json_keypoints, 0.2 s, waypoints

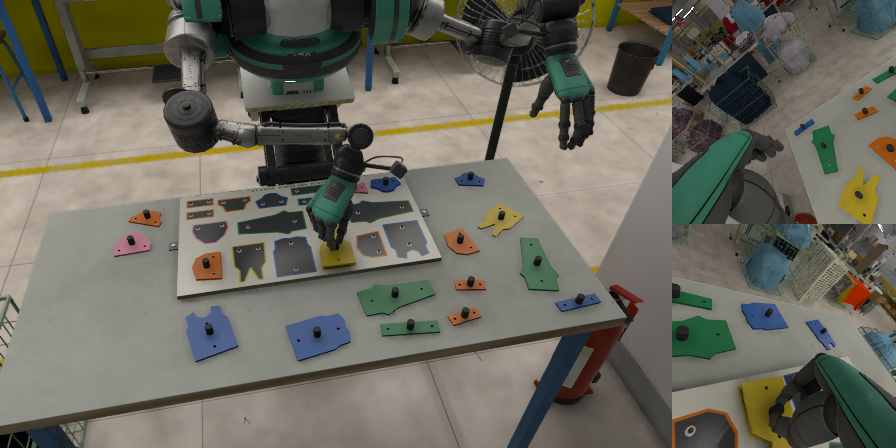R 510 6 31, 0 0 -100, 69 -72 0, 3, tips 16 34 124, 17 57 126, 7 45 63, -10 43 56, -22 41 51. L 466 448 227, -1 -1 -100, -100 -8 1, 96, tips 15 12 123, 21 -106 124, 4 -106 125, -12 -107 122, -28 -104 102. Base. Camera 1261 -135 783, -72 14 -68, 19 98 0
{"right": {"points": [509.0, 6.6, 150.9, 501.6, 14.5, 30.9, 517.4, -1.8, 31.0], "thumb": [15.9, 33.6, 124.4], "index": [16.6, 57.1, 125.9], "middle": [6.5, 45.2, 62.7], "ring": [-10.0, 43.4, 55.8], "little": [-21.7, 41.4, 50.9]}, "left": {"points": [466.5, 448.9, 346.6, 408.0, 443.1, 227.0, 523.6, 452.4, 226.2], "thumb": [15.1, 12.0, 123.1], "index": [21.1, -105.7, 124.2], "middle": [4.0, -106.2, 125.3], "ring": [-12.5, -106.9, 121.5], "little": [-28.1, -104.4, 102.2]}, "base": [0.0, 0.0, 0.000]}

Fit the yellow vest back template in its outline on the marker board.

{"right": {"points": [509.2, 6.7, 144.5, 502.7, 13.7, 24.5, 516.8, -0.9, 24.6], "thumb": [18.1, 44.6, 121.4], "index": [17.0, 47.1, 122.5], "middle": [6.5, 44.7, 62.9], "ring": [-10.3, 42.9, 55.9], "little": [-21.0, 40.8, 51.0]}, "left": {"points": [466.3, 448.7, 346.8, 407.9, 442.9, 227.1, 523.5, 452.2, 226.4]}, "base": [0.0, -0.1, 0.000]}
